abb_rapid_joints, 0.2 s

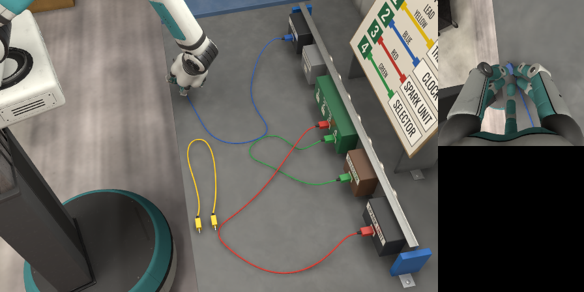R joints 14 51 110 49 46 26, 498 30 48, -8 57 -82, 11 -81 -58, 24, tips 0 -20 146, 19 -7 147, 11 16 146, -12 16 147, -19 -6 147. Torso joints 822. Base. Camera 231 -938 1016, 21 56 -80, 90 -43 -7
MoveAbsJ [14.0,50.7,109.8,48.7,45.5,25.5], vmax, fine, tool0;
g_MoveTo 24.1;
Set_thumb [0.0,-20.3,146.3];
Set_index [19.2,-6.7,146.9];
Set_middle [11.5,16.1,146.4];
Set_ring [-11.6,16.4,146.9];
Set_little [-19.5,-6.0,146.8];
Set_torso [822.2];
Set_base [0.0,0.0,0.0];

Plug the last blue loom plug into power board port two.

MoveAbsJ [12.6,52.7,109.6,51.0,44.0,24.0], vmax, fine, tool0;
g_MoveTo 24.2;
Set_thumb [0.0,-20.1,146.6];
Set_index [19.1,-6.7,147.0];
Set_middle [12.1,15.9,146.8];
Set_ring [-12.3,16.2,147.0];
Set_little [-19.8,-6.6,146.7];
Set_base [-0.1,0.0,0.0];
